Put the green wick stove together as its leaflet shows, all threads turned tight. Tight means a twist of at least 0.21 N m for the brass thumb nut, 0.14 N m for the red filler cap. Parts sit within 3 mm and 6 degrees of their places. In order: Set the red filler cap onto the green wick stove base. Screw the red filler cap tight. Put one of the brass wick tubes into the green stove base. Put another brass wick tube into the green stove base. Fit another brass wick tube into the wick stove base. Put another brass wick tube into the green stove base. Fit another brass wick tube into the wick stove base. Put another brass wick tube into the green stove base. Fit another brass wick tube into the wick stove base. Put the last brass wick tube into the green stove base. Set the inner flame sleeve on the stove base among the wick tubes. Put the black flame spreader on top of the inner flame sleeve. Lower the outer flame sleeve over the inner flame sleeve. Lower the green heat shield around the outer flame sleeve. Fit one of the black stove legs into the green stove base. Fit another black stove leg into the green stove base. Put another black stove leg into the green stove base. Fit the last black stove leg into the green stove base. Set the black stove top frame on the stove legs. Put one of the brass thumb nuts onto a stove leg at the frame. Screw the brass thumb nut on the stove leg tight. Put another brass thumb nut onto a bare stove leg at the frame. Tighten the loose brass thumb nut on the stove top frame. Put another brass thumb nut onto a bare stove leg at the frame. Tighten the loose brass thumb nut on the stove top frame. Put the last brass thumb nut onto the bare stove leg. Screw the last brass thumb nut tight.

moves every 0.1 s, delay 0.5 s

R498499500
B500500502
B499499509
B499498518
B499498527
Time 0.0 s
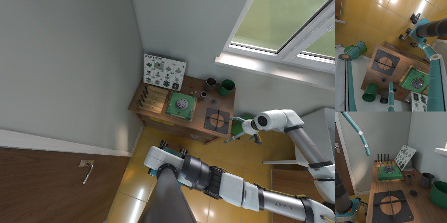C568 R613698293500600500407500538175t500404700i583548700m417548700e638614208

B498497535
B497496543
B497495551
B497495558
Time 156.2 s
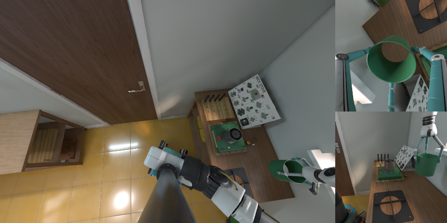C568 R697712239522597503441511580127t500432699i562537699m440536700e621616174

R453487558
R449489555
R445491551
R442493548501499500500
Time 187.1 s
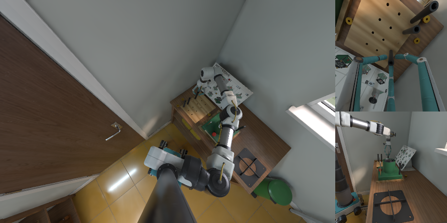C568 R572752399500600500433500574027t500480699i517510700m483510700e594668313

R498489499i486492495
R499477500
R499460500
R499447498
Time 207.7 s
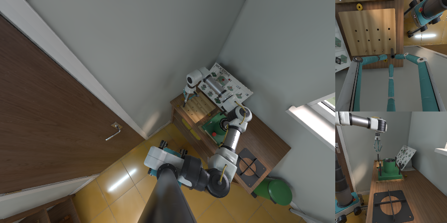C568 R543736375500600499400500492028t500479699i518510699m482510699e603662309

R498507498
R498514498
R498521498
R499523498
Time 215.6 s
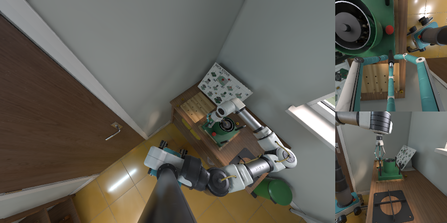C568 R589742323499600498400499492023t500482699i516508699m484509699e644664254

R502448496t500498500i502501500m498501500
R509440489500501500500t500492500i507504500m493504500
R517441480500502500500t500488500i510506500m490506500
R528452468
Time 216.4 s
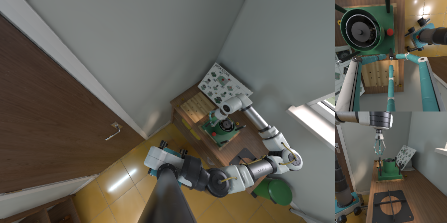C568 R591725321499600498400499493039t500474700i522513699m478513700e645659253

R548501449499503499500
R547503449500503499500
R548504449500503499500
R547506448500503499500
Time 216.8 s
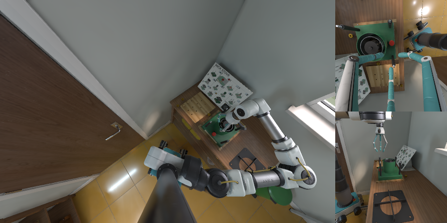C568 R603715309498600499400498496052t500467700i528516699m472516700e648654237

R547507448500503499500
R547510448500503499500e475493438
R547512449500503499500e474495444
R547515449500503499500
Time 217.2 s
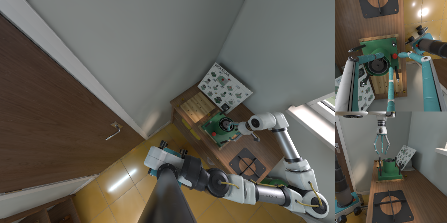C568 R619716293499600499400498499052t500467700i528516699m472516700e647652213

R546518450500503499500
R545522451500503499500
R544526452500503499500
R542531454500503499500e481498474
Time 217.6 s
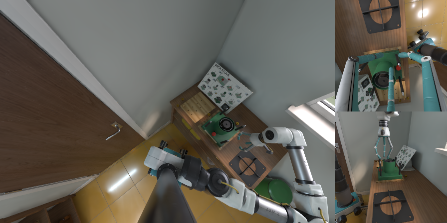C568 R635718277499600499400499502052t500467700i528516699m472516700e640649192

R541536456500503499500
R538541460500503499500
R534547463
R529553468500502499500
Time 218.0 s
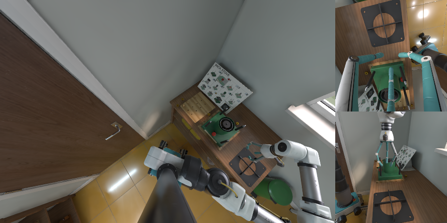C568 R650725262499600500400499506052t500467700i528516699m472516700e632648177

R523558473500502499500e503505503
R517560480e507508508
R511559487501502499500
R506550492
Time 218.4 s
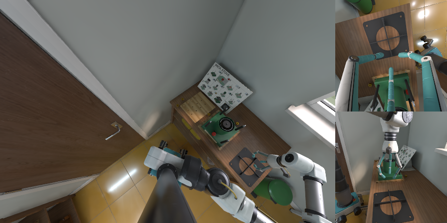C568 R664737249499600500400499509052t500467700i528516699m472516700e627646170

R502537496
R500521498
hold
R499502500
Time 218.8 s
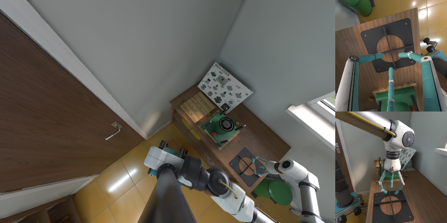C568 R671755241499600500401499511052t500467700i528516699m472516700e627647170

hold
hold
hold
hold
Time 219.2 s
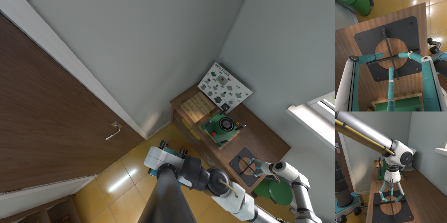C568 R673768239500600500401500512052t500467700i528516699m472516700e630649174

hold
R498498501
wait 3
R500505501
R500511502500499500500
R500517502
R500520502
R499519501
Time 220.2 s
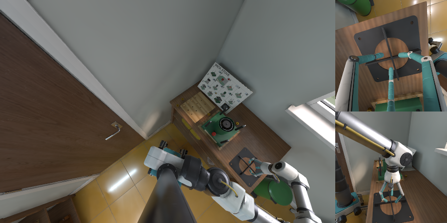C568 R673768239500600500401500512052t500467700i528516699m472516700e630649174

R499516500
hold
R499504500
hold
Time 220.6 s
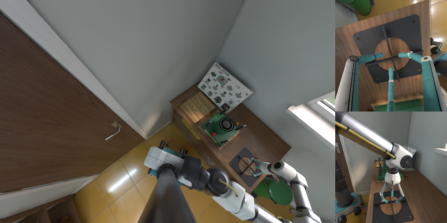C568 R673771240500600500401500511052t500467700i528516699m472516700e631649176

Rt500504500i498499500m503498500
Rt500506500i496498500m505497500
Rt500506500i496498500
Rt500506500i496497500m505497500
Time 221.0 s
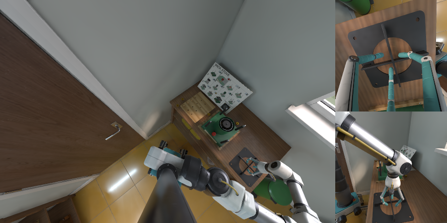C568 R673777240500600500401500511052t500467700i528516699m472516700e633650179

Rt500506500i496497500m505497500
Rt500506500i496498500m505497500
Rt500506500i496498500m505497500
Rt500506500i496498500m505497500
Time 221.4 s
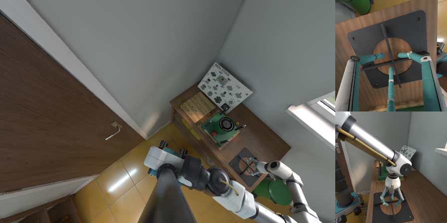C568 R673777240500600500401500511046t500471700i526515699m475515700e633650179

Rt500506500i496498500m505497500
Rt500506500i496498500m505497500
Rt500506500i496498500m505497500
Rt500506500i496498500m505497500
